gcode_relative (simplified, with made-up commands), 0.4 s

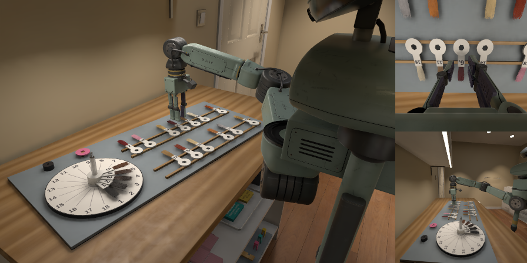R 714 -276 69, -8 1 -100, 15 99 0, 30. Base. Camera 120 564 518, 46 -76 -45, -85 -53 3

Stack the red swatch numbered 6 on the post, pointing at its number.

G91 G1 X12.6 Y-1.9 Z-7.5
